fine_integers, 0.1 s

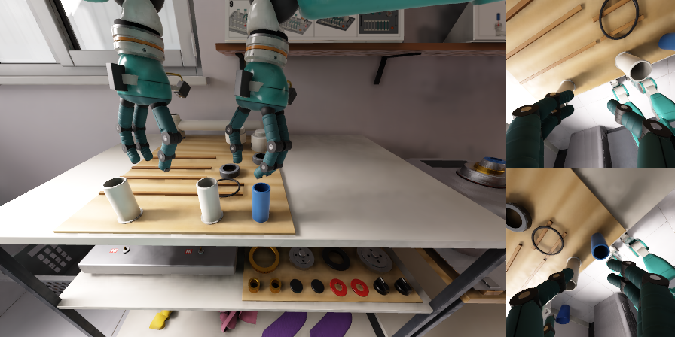R 460 5 132, -15 14 -98, -71 -70 1, 49, tips 0 -34 145, 12 32 146, -12 32 146. L 459 174 140, -17 10 -98, -50 -87 -1, 47, tips 0 33 145, 12 -32 146, -12 -32 146. Base. Head 0 30. Camera 198 0 269, 87 0 -50, 0 -100 0
45994,498,13185,-28176,11746,3035,4856,0,-3358,14532,1151,3208,14635,-1151,3207,14634,45895,17375,14036,-29677,7902,2957,4747,0,3279,14523,1151,-3198,14649,-1152,-3158,14624,0,0,0,2,5219

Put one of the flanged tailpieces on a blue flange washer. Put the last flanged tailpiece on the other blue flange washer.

45994,476,13188,-28173,11745,3037,4863,0,-3279,14498,1152,3250,14651,-1151,3245,14640,45897,17352,14045,-29673,7902,2957,4837,0,3301,14489,1152,-3235,14655,-1152,-3195,14630,-163,2158,0,-1,5218
